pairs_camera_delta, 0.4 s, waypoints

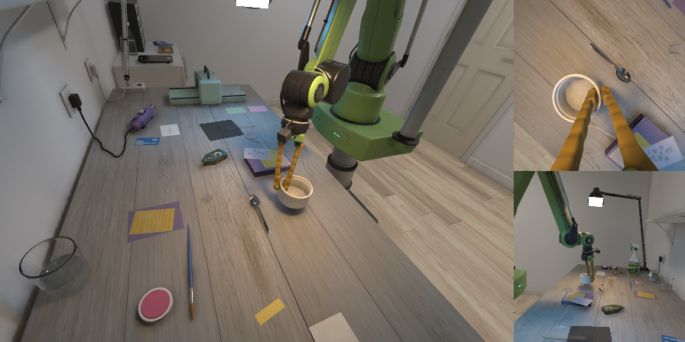R 69 38 639, -14 89 44, -96 -23 15, 4. Camera 490, 8 -78 -62

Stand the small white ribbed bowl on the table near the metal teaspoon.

position x=+11 y=+21 z=+14 rotation rx=-0.2 ry=-1.2 rz=-1.8 grip=-4
